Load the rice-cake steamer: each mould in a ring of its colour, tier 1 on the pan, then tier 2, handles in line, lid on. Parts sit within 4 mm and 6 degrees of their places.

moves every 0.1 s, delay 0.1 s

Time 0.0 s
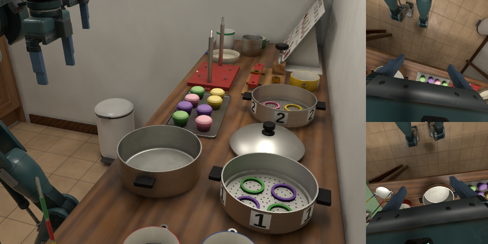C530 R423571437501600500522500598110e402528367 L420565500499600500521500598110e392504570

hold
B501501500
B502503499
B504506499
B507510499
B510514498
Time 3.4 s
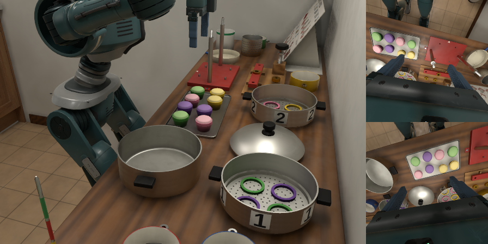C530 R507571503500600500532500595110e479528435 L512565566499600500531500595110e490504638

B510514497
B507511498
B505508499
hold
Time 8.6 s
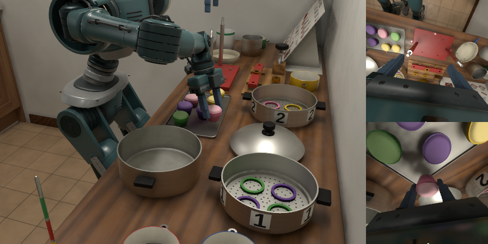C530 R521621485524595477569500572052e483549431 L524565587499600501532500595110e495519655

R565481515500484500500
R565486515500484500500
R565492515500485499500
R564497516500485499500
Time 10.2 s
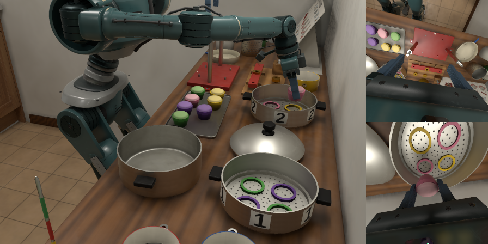C530 R585612499532594492524500597052e503553467 L524565587499600501532500595110e495519655

R500527500
R501533499
R501532499
R501526499
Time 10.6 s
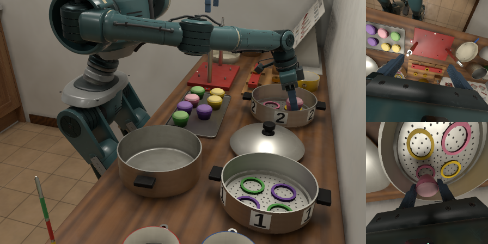C530 R585624499532595493523500597052e503558468 L524565587499600500532500595110e495519655

R500517500
R500510500500499500511
R500504500
hold
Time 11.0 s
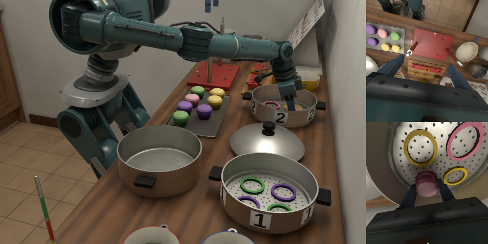C530 R586630499532595493522500597061e503563470 L524565587499600500532500595110e495519655

hold
hold
hold
R500491499
R500481499
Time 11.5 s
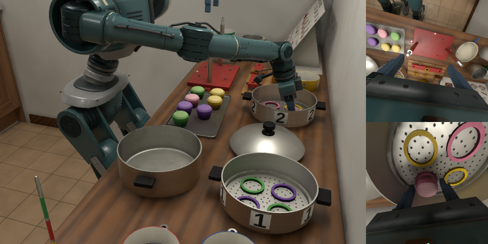C530 R586629499532595493522500597063e503563470 L524565587499600500532500595110e495519655

R498470500500502501500
R492466503501505502500
R478473506502512505500
R463486510503519508500
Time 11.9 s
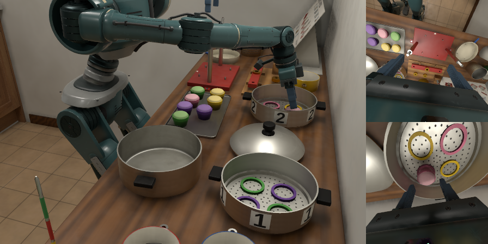C530 R581617500528596492531499595063e502555466 L524565587499600500532500595110e495519655

R449496514505526511500
R441499516506530512500
R437501518508532512500
R436501519510533511500e493500476
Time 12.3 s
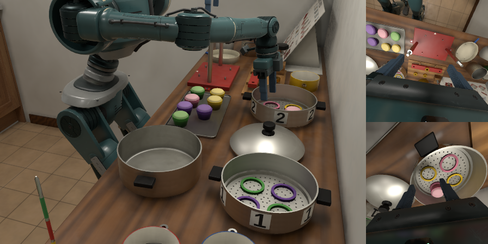C530 R558616507510599493566499575063e500553458 L524565587499600500532500595110e495519655

R437501519511533511500e490501473
R437500519512533510500
R437502519514533508500
R437504520515533506500
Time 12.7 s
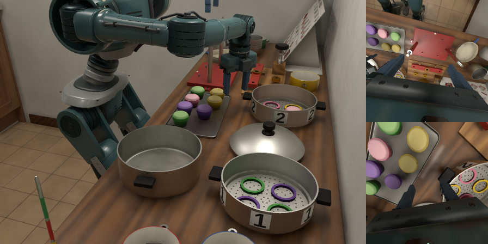C530 R532616515498600509593499537063e495554446 L524565587499600500532500595110e495519655

R438507520515533504500
R442510519514531503500
R453510516512525502500
R466507511509518501500
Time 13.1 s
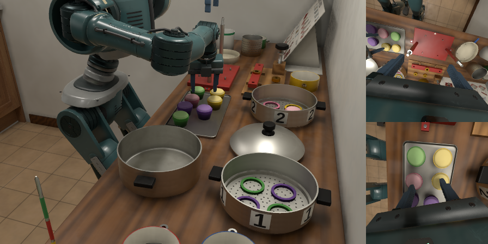C530 R508620523503596529600499494063e487561436 L524565587499600500532500595110e495519655

R481504506505510501500 L500500500
R493502503
R499501501500501500500
hold
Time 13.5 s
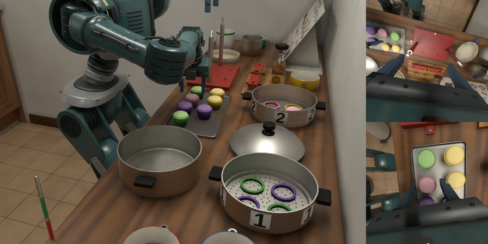C530 R504621524505594532599500485063e485563434 L524565587499600500532500595110e495519655

hold
hold
R500509501
R499519501500499500500
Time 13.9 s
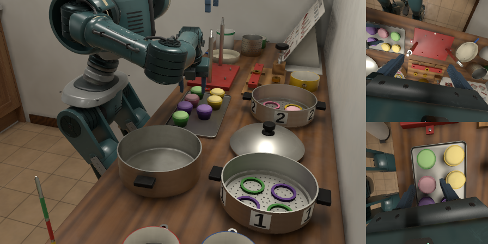C530 R504622524505595532599500485063e485564434 L524565587499600500532500595110e495519655

R498524501
R499522501e500509503
R500514501
hold
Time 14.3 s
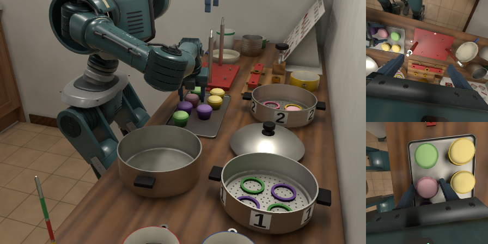C530 R503631525505594532599500485063e485568435 L524565587499600501532500595110e495519655

hold
R500500499500500500487
hold
R500500500
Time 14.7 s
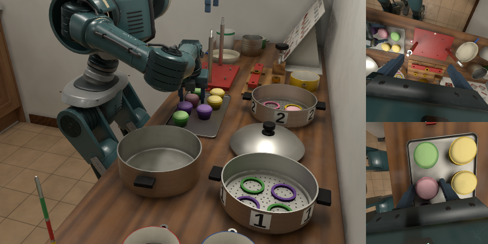C530 R503631525505594532599500485063e485568435 L524565587499600501532500595110e495519655

hold
hold
hold
hold
hold
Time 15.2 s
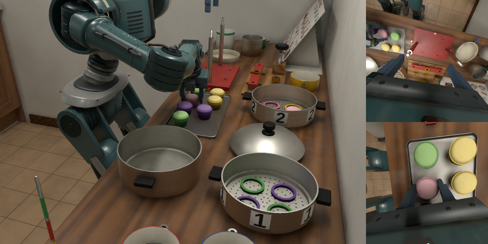C530 R503631525505594532599500485052e485568435 L524565587499600500532500595110e495519655

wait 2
R501491500
R504480500
R515466500500502500500
R529458500500503500500
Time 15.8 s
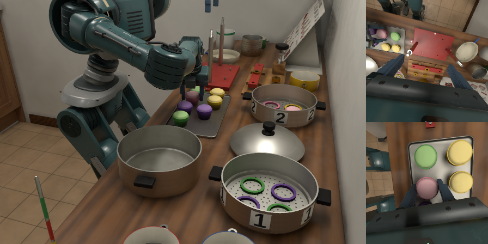C530 R504627525505594532599500485051e486566435 L524565587499600500532500595110e495519655

R546464500500505501500
R559477500500506501500
R564490500500507500500
R566497500500507499500
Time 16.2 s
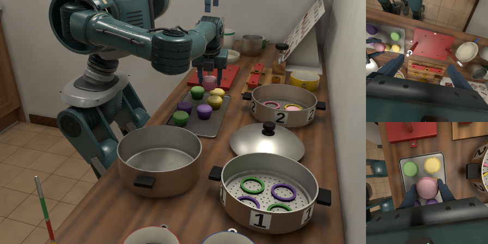C530 R522613524506595532598501479051e489559438 L524565587499600501532500595110e495519655

R566501499500508499500
R566502499500508500500
R566502499500507500500
R563502500500507499500
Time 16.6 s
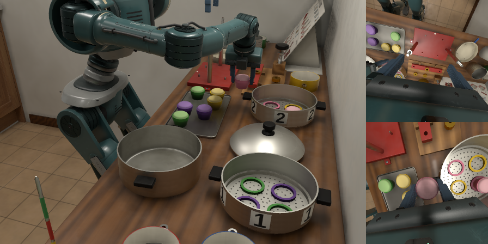C530 R553612524510594531595501467051e498559454 L524565587499600501532500595110e495519655

R551501500499506499500
R537501500499504499500
R520501500
R508501499500501499500
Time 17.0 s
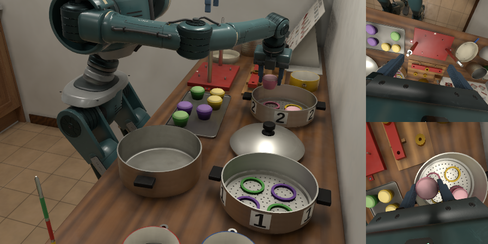C530 R572612524512594530592501461051e503559468 L524565587499600501532500595110e495519655

hold
hold
hold
R500508500
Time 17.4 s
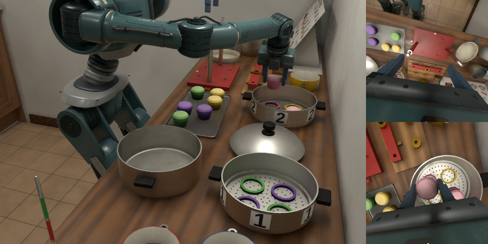C530 R573612523513594531592500461051e503559468 L524565587499600501532500595110e495519655

R500516500
R501527500
R501532500
R501532500
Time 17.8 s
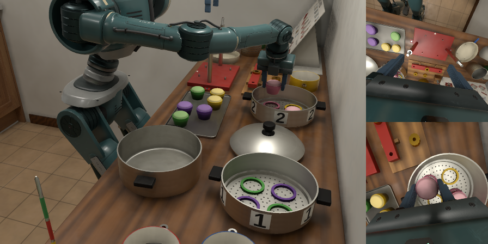C530 R574620523513594530592500460051e502564469 L524565587499600500532500595110e495519655

R501525500
R501517500
R500511500500500500511
hold
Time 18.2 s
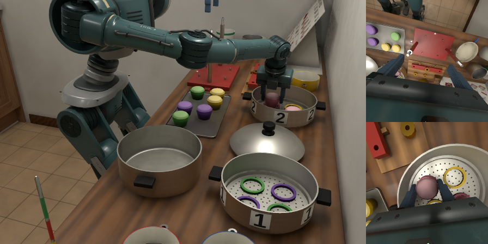C530 R574630523513594531592501460051e502569471 L524565587499600500532500595110e495519655

R500501500
hold
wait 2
R500494500
R500487500
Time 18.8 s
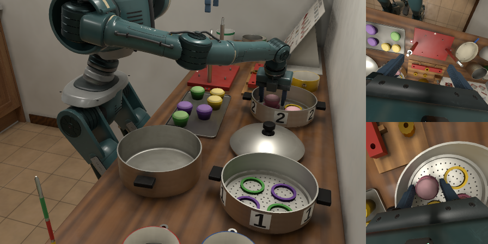C530 R574630523513594531592500460062e502569471 L524565587499600501532500595110e495519655

R501476500
R500468500
R494468502499503500500
R486474504498506500500
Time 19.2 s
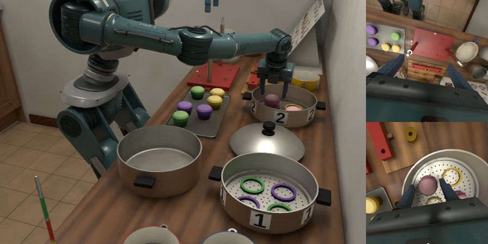C530 R574619523513594530592500460062e502562468 L524565587499600500532500595110e495519655

R471484508497511501500
R456494511496516502500
R444503514496521503500
R439507516496523504500e497487488
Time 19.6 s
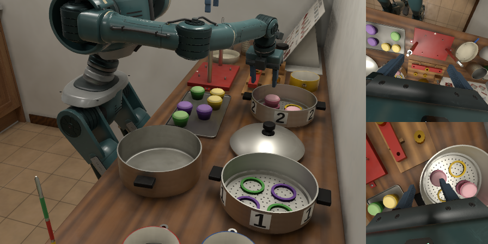C530 R559614527516596523583499444062e500557459 L524565587499600500532500595110e495519655

R438511516496524504500e499490496
R441513515496523504500
R452511512497518504500
R465508509498513503500
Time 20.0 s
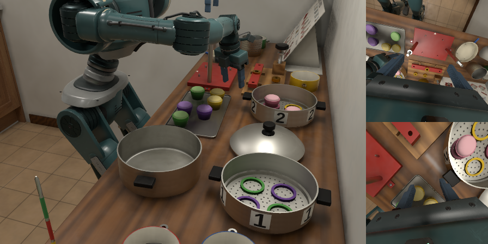C530 R537618533517598513563499422062e500554458 L524565587499600500532500595110e495519655

R481505505499507502500
hold
hold
R500500500
